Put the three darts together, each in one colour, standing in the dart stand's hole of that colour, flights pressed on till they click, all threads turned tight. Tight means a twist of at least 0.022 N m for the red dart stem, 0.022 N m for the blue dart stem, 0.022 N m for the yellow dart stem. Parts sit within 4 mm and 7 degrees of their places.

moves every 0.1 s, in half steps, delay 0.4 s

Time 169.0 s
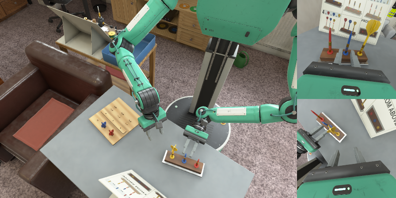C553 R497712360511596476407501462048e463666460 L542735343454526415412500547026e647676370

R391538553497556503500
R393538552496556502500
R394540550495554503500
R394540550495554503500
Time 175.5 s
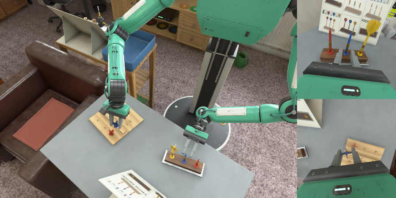C553 R464717370490596473404498528033e460666475 L542735343454526415412500547026e646676370

R608474430499458499500
R606476431497458497500
R606476431498458496500
R609474434498458496500e544484411
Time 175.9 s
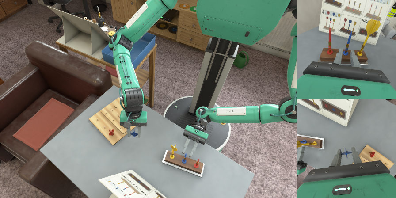C553 R490712353501597475400499491033e466667456 L542735343454526415412500547026e646676370

R608472441497456497500
R609470471494452498500
R606476503494450498500
R585512527493456496500
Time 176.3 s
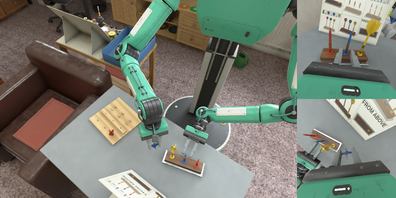C553 R510708339510596476407501464033e476666437 L542735343454526415412500547026e646676370

R560548537493462496500
R536552532496474496500
R519534517497484497500
R509516508
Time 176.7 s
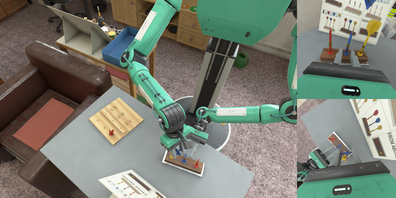C553 R533703334521595478425501433033e482665430 L543735343454526415412500547026e646676370

hold
hold
hold
R500498503
